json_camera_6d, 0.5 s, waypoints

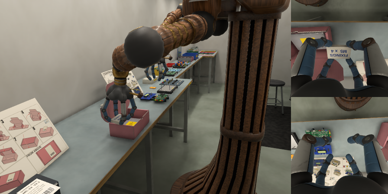R 82 -143 1539, 4 95 31, -95 13 -30, 75, tips 0 -47 179, 48 0 178, 0 47 178, -47 0 179. L -134 105 1064, -7 94 35, 37 35 -86, 69, tips 0 43 178, 45 0 178, -1 -45 178, -48 0 178. Base. Camera 1362, -4 -95 -31
{"right": {"position": [0.082, -0.143, 1.539], "rotation": [0.324, 0.280, -0.904, -0.945, 0.134, -0.297], "gripper": 0.075, "thumb": [0.000, -0.047, 0.179], "index": [0.048, 0.000, 0.178], "middle": [0.000, 0.047, 0.178], "ring": [-0.047, 0.000, 0.179]}, "left": {"position": [-0.134, 0.105, 1.064], "rotation": [0.925, -0.065, 0.373, 0.372, 0.348, -0.861], "gripper": 0.069, "thumb": [0.000, 0.043, 0.178], "index": [0.045, 0.000, 0.178], "middle": [-0.001, -0.045, 0.178], "ring": [-0.048, 0.000, 0.178]}, "base": [0.000, 0.000, 0.000]}

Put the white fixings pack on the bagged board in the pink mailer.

{"right": {"position": [0.082, -0.144, 1.540], "rotation": [0.324, 0.281, -0.903, -0.945, 0.134, -0.298], "gripper": 0.076, "thumb": [0.000, -0.047, 0.179], "index": [0.048, 0.000, 0.178], "middle": [0.000, 0.048, 0.178], "ring": [-0.047, 0.000, 0.179]}, "left": {"position": [-0.088, 0.091, 1.181], "rotation": [0.914, -0.078, 0.398, 0.399, 0.351, -0.847], "gripper": 0.054, "thumb": [0.000, 0.038, 0.177], "index": [0.039, -0.005, 0.176], "middle": [0.004, -0.038, 0.176], "ring": [-0.040, 0.005, 0.176]}, "base": [0.000, 0.000, 0.000]}
